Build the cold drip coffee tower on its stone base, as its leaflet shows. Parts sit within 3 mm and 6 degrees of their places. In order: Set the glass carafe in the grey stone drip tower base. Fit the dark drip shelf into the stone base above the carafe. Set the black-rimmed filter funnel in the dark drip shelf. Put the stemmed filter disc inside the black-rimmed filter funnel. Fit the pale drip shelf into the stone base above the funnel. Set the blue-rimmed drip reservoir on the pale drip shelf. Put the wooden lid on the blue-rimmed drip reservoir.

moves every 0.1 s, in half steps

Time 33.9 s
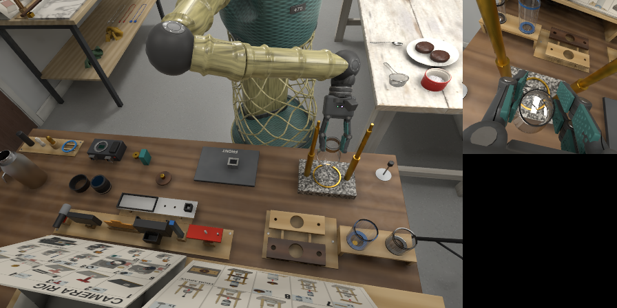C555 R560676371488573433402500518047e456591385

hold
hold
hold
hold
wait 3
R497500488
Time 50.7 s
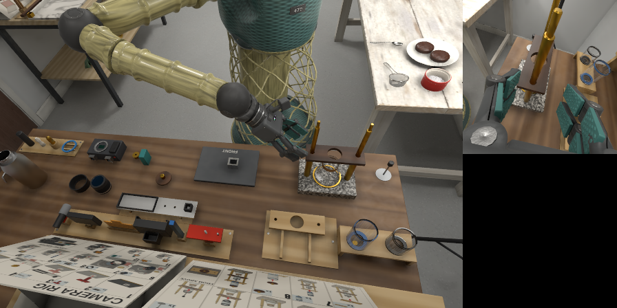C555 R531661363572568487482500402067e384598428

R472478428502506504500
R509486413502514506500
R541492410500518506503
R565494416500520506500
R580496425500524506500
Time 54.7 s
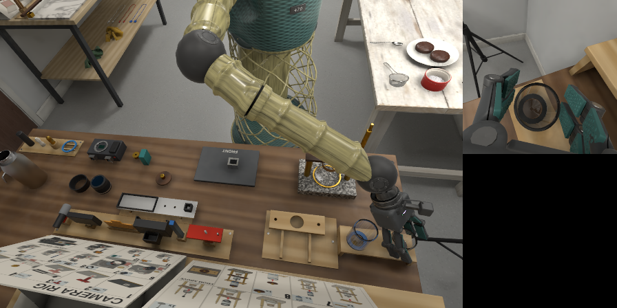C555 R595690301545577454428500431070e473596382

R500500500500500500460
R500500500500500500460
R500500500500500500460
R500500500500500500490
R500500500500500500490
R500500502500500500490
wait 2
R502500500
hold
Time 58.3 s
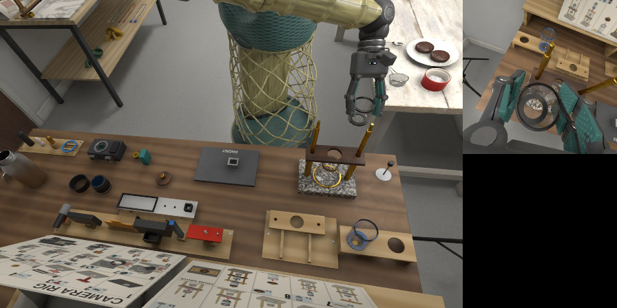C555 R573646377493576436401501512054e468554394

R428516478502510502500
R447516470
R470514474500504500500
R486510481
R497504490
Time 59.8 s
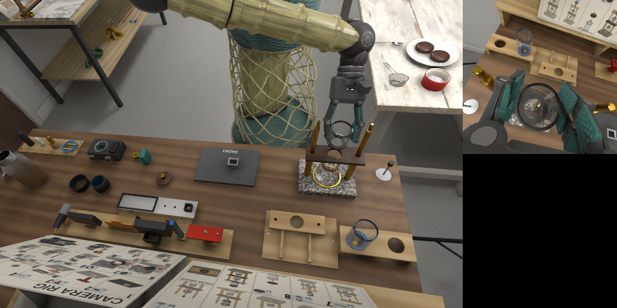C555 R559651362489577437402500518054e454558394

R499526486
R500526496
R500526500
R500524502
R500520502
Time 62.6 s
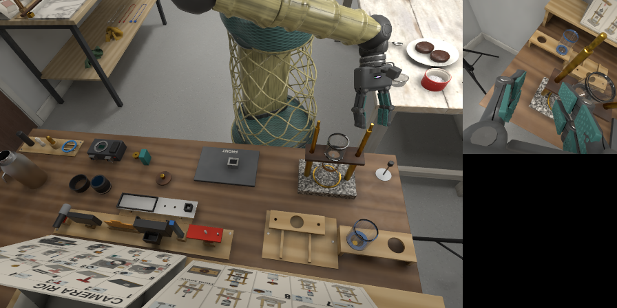C555 R586658376505574433400500492051e478560390

R580560471498474498500
R571566464500472498500
R559568461500470498500
R541562464498472498500
R528552470498478498500
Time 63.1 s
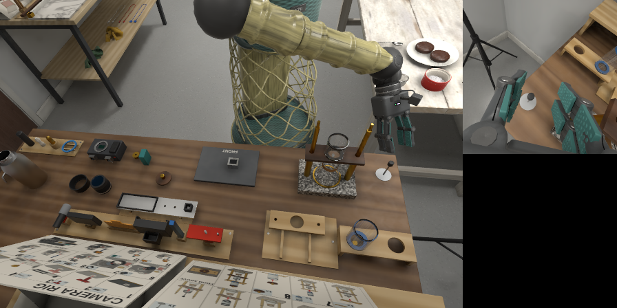C555 R604674368520574436405499469051e488572386

R516538479500486498500
R507526487500492498500
R501512494
R500504498500498500500
hold
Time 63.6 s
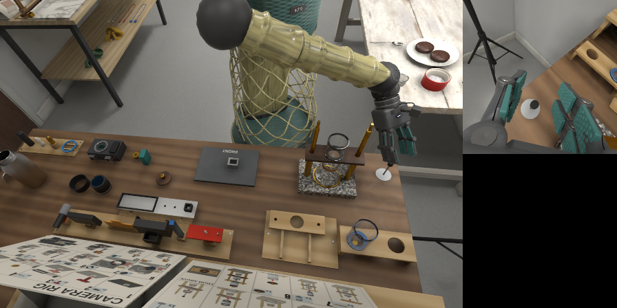C555 R607681364527573438408500460051e489577385

hold
R500510496
R501524492500500498500
R503534490
R501536492
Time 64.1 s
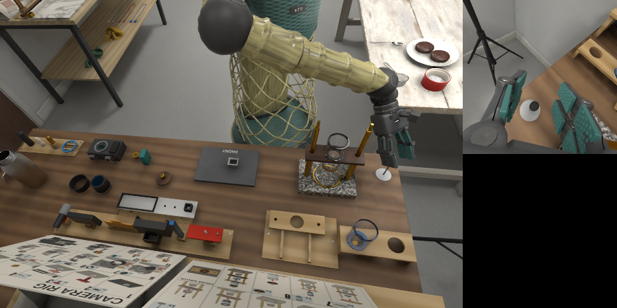C555 R607685363528573438408500460051e489580384

R502530498
R502520500
R500512502
hold
hold
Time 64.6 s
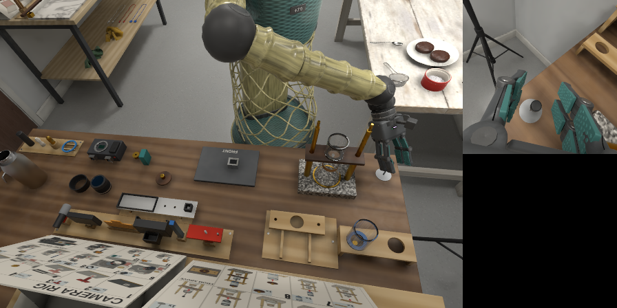C555 R607691363528573438408501460051e490584384

R500498500500500500460
R500500500500500500460
R500500500500500500460
R500500500500500500474
hold
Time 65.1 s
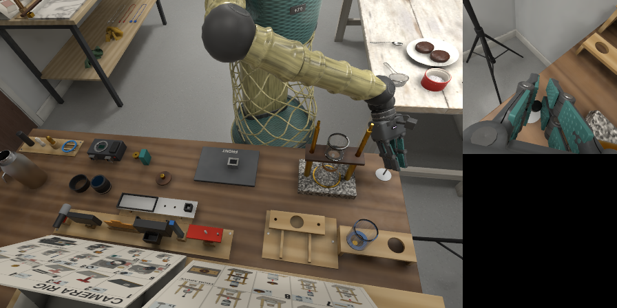C555 R607691362528573438408501460014e490584384

hold
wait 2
R500486502
R500468502
R492450505
R483436511500502500500
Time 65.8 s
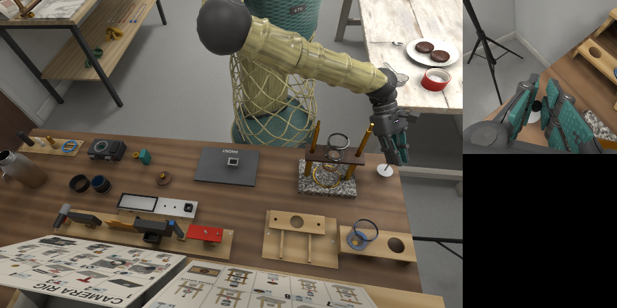C555 R606683363528573438408501460014e488580384

R468424521500506500500
R454420530500510502500
R447420538500510502500
R445422543500512500500
R447424542500514500500
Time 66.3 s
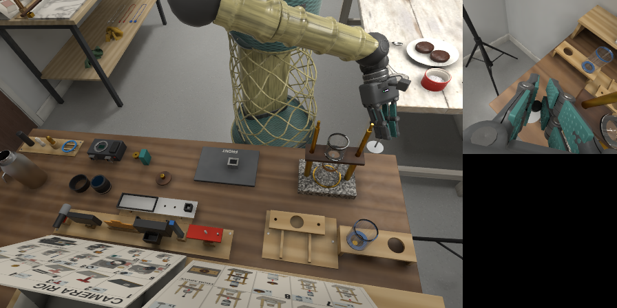C555 R593662373522573435405501469014e476564389

R447426542500516502500
R445424543500518502500
R443424539500522502500
R438426529500524502500
R433428516500526502500
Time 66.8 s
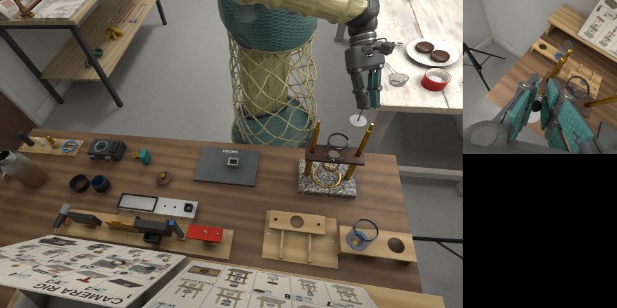C555 R579643382511573432401501485014e465550396

R427438496500526502500
R428450478500524502500
R439466469500518502500
R451480466500514500500
R469492470500508500500e468510505
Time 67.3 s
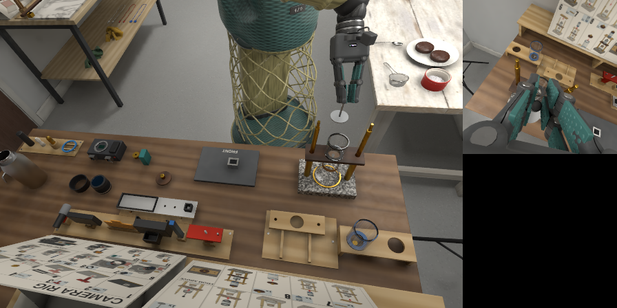C555 R561631376498573432400500504014e451544402

R484498479500504500500
R493500491
hold
hold
hold
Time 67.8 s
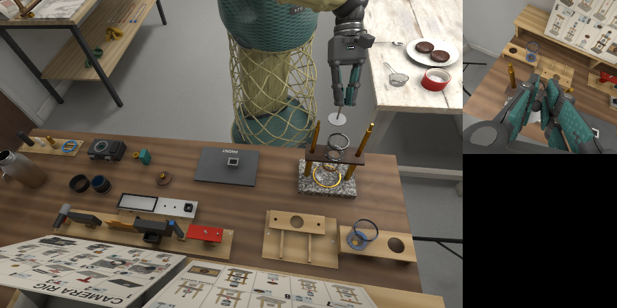C555 R559631374497573432400500505014e448546402

R501500484
R499500468
R498502454
R500504448
R498512452500500500500
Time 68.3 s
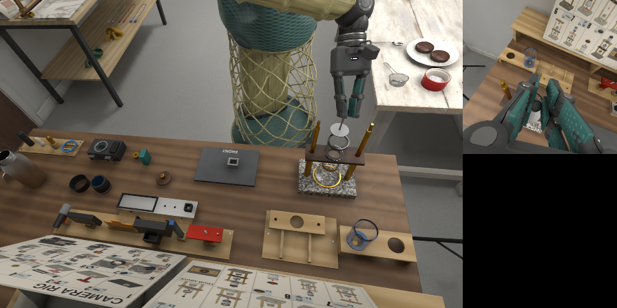C555 R559631363496573432400500505014e447547402

R499520464
R500522480
R500520494
R500520502
R500524502
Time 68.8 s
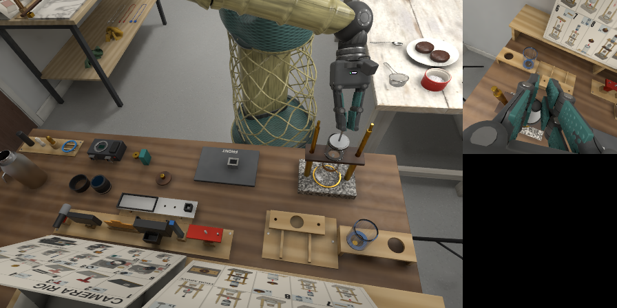C555 R559637359497573432400500505014e447551400

R502534500
R502542500
R500542502
R500538502
R500530502
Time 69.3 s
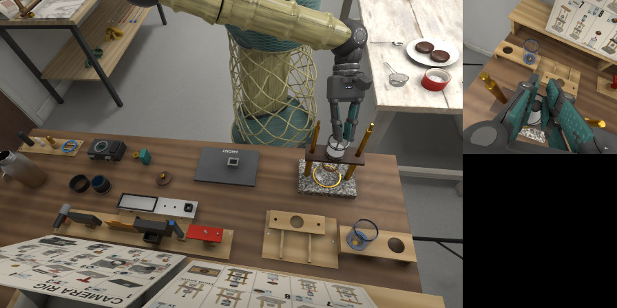C555 R559647359497573432400500505014e450556397

R500522500
R502512500
hold
hold
hold
R500504500500500500516
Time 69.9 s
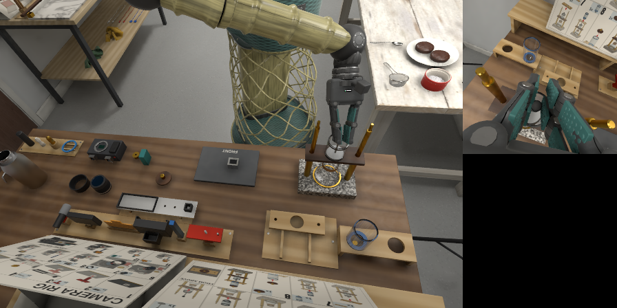C555 R559650359497573432400500505014e451557396

hold
hold
hold
hold
hold
hold
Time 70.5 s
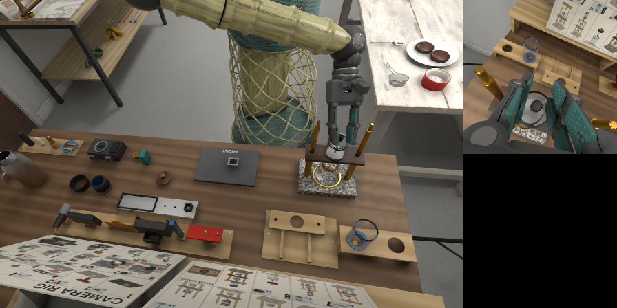C555 R559651359497573432400500505030e451557396

R501488512
R502474524
R503464532
R505456536500498500500e493480511
R509440531502492500500
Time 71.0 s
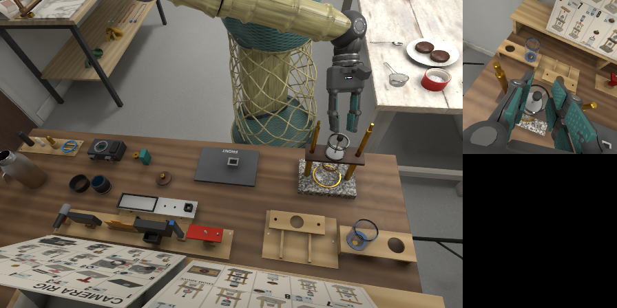C555 R559643366497573432400500504030e450553398

R511426517504486500500
R507424491504476500500
R499434468504468502500
R486452449506466501500
R475468440506464500507
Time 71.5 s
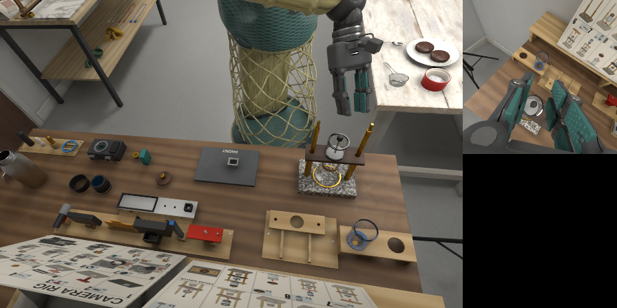C555 R560626363510576435401499484030e436549405

R461486439504462500500
R449500440504462500514
R439514439504462500500
R433528441502462502507
R429540448502464502500
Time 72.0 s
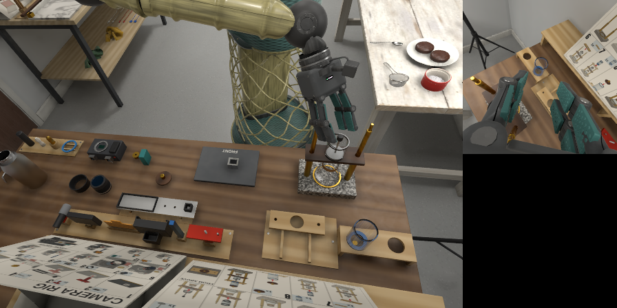C555 R545627345532579448415500447050e413561412

R428550452500464500507
R428562456500464498500
R431568462498466498506e444570523
R435574467498468498500
R440578473498468498505
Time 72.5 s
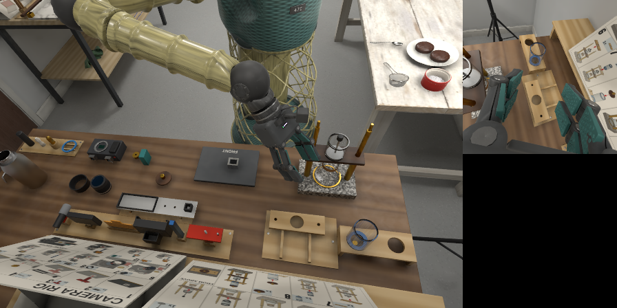C555 R525644333548579461437501422063e396578419

R446584478496468496500
R450588482496468494500
R456594484496468494500
R465596487495470492500
R475596492495472492500
